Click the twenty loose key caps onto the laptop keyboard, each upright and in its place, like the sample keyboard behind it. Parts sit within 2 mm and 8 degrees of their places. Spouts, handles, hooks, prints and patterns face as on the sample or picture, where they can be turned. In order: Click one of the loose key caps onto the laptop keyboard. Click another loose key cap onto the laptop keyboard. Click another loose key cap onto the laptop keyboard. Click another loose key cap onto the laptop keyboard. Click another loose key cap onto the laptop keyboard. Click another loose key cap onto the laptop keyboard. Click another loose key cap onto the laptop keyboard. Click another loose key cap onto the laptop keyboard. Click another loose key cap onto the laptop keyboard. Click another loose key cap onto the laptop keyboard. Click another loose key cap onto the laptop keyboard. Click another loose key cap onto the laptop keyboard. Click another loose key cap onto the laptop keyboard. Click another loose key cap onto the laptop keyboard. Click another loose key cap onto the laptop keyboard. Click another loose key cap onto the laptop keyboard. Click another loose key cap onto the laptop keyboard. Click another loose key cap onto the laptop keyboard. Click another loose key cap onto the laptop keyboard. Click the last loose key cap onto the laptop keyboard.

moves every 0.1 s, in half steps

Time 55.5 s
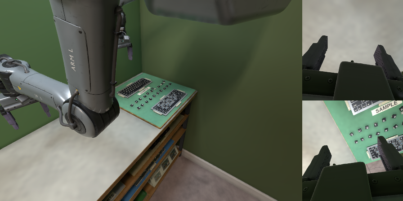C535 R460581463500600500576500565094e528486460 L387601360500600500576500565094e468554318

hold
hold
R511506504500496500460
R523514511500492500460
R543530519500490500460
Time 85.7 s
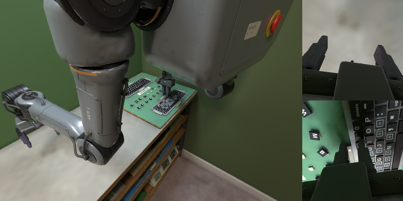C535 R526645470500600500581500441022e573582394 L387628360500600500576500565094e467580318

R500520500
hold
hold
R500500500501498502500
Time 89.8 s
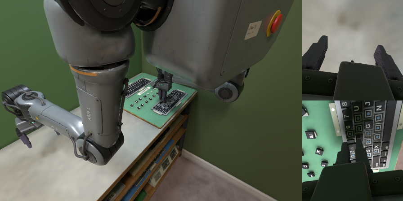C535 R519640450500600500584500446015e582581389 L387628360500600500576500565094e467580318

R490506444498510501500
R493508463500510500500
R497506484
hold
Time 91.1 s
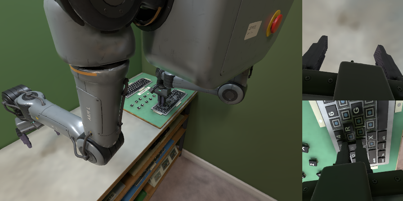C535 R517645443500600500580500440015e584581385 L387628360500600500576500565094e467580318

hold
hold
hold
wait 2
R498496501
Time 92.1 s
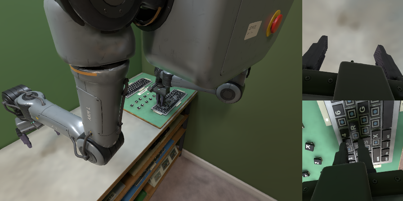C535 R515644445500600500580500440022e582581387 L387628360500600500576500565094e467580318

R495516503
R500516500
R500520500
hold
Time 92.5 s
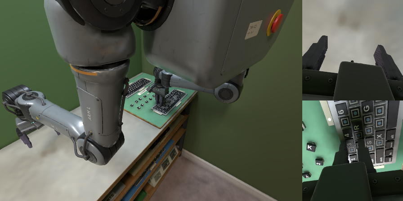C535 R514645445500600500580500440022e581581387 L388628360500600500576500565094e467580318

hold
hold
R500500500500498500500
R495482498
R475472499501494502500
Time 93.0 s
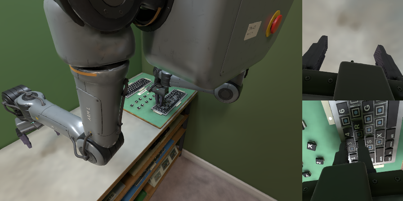C535 R514643445500600500581499441022e581582388 L387628360500600500576500565094e467580318

R454478498501492502500
R428486495500490500500
R412490494500490500500
R415496495500490500500
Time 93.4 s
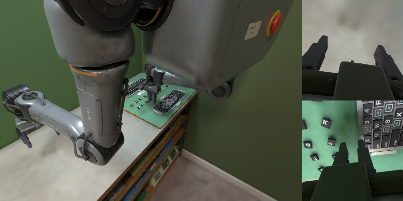C535 R499640444500600500585500447022e573582395 L387628360500600500576500565094e467580318

R428502495500490500500
R449508496500492500500
R468510498500492500500
R484506499
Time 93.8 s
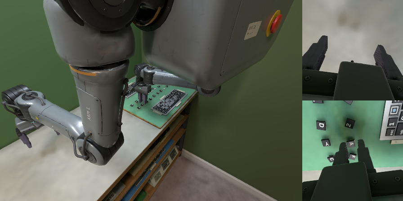C535 R487641444501600500588499453022e564581398 L387628360500600500576500565094e467580318

hold
hold
hold
hold
R500512500
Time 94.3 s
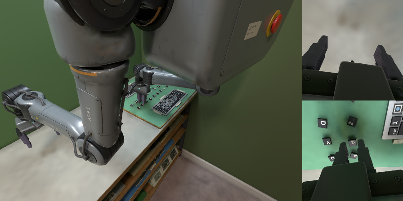C535 R487641443500600500588500453022e563581398 L387628360500600500576500565094e467580318

R500522500
R500520500
R500514500
hold
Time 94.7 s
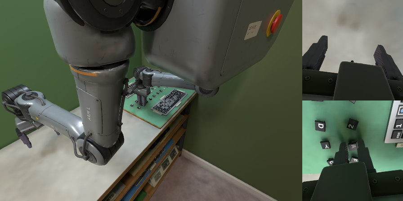C535 R487645444500600500588500453022e562580397 L387628360500600500576500565094e467580318

hold
R500500500498500501486
hold
hold
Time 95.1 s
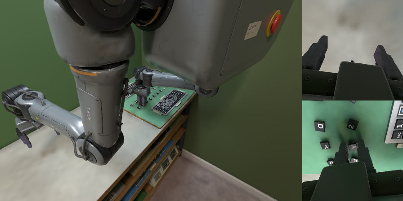C535 R487645444500600499588500453022e562580397 L387628360500600500576500565094e467580318

hold
hold
hold
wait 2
R500488500500496500500
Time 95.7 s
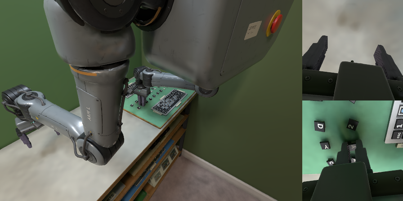C535 R487645444500600499589500453015e562580397 L387628360500600500576500565094e467580318

R504476500501490502500
R521476497500478500500
R540484491500466500500
R561490488500462500500
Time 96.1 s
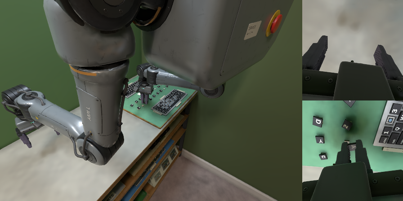C535 R493640442499600500596500472015e568581396 L387628360500600500576500565094e467580318

R575492485500462500500
R581496484500462500500
R580500485500462500500
R572504487499462498500
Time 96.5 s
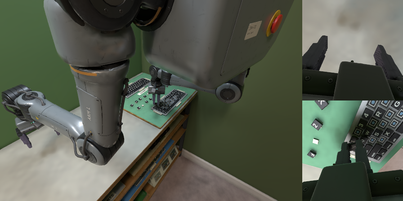C535 R510640439499600500600501500015e582581387 L387628360500600500576500565094e467580319

R561506488499462498500
R543506492500462500500
R529508495500458500500
R513506498502436499500
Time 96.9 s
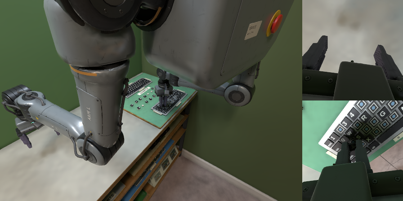C535 R519641438500600500594500533015e588580381 L387628360500600500576500565094e467580318

R504502498502414499500
R500500500500406500500
R500500500498406501500
R500500500500404500500
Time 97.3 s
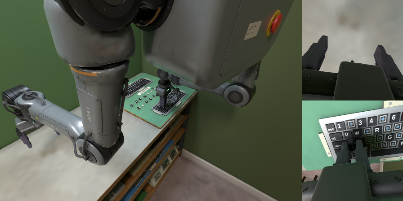C535 R519641438500600500549500587015e588580379 L387628360500600500576500565094e467580318

R498500501500404500500
R498500501500404500500
R500500500500404500500
R502500499500404500500
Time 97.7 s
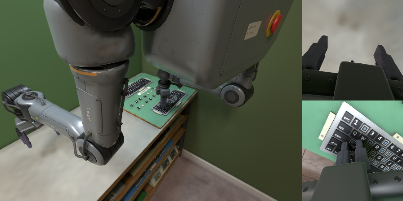C535 R519641438500600500478500598015e585580379 L387628360500600500576500565094e467580318

R500500500500404500500
R500500500500404500500
R500500500500410500500
R500500500500444500500
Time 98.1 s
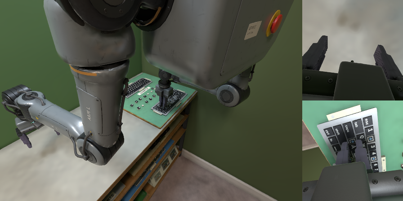C535 R519641438500600500422500562015e582581379 L387628360500600500576500565094e467580318

hold
R500500500500498500500
hold
R498502501
R497510499
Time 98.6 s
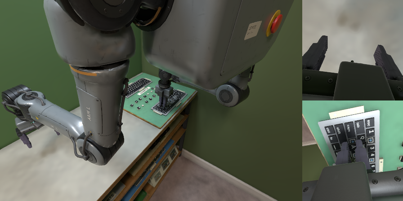C535 R519641438500600500419500559015e581581380 L387628360500600500576500565094e467580318

R499516498
R500516500
R501512502500500500510
R500506500500500500507
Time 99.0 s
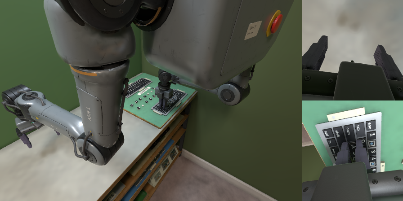C535 R519645438500600500420500559015e584581383 L387628360500600500576500565094e467580318

hold
hold
hold
hold
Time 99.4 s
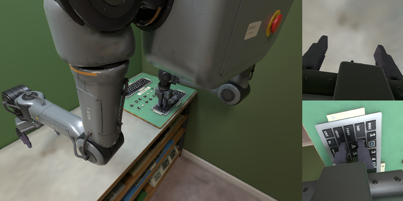C535 R519645438500600500420500559022e584581383 L387628360500600500576500565094e467580318

hold
hold
R498496501
R496492504
R487494511
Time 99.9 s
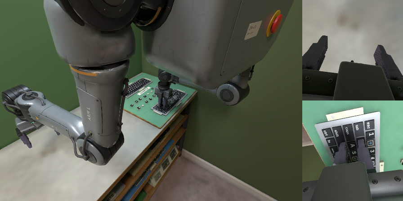C535 R518644438500600500420500560022e583581382 L387628360500600500576500565094e467580318

R482498513
R487508509
R495516503
R500518500
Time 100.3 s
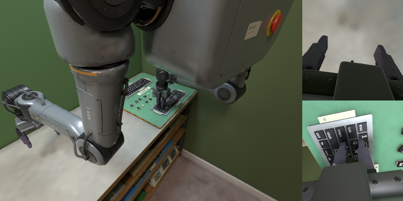C535 R516645440500600500419500559022e581581385 L388628360500600500576500565094e467580318

R501520502
hold
R502520499500500500500
hold
hold
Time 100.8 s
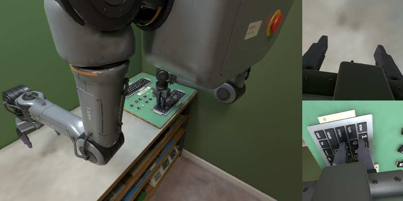C535 R516645440500600500419500559022e581581385 L388628360500600500576500565094e467580318

R500500500500502500500
R495482503500506500500
R481472512500512500500
R464476522500520500500
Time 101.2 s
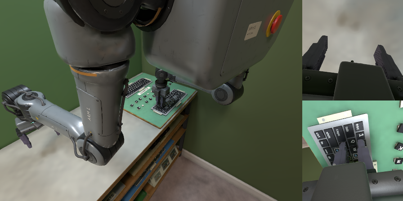C535 R514642441500600499422501563022e577582384 L387628360500600500576500565094e467580318

R442486535502524499500
R429492542502522499500
R432496538501522502500
R442502531501522502500
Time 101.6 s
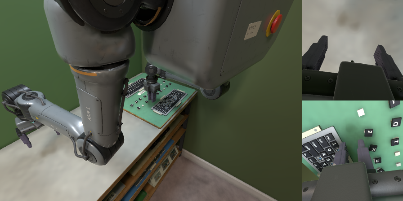C535 R500639449500600500435500576022e568581394 L387628360500600500576500565094e467580318

R458508523500522500500
R472508516500522500500
R486504507500514500500
R496502502
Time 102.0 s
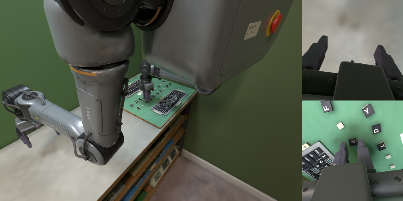C535 R493641452501600500446501584022e564580400 L387628360500600500576500565094e467580318

hold
hold
R500512500
R499522498
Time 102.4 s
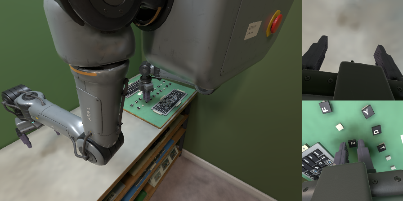C535 R493643452500600500446500584022e564580401 L387628360500600500576500565094e467580318

R502520499
R500514500501500502500
R500508500
hold
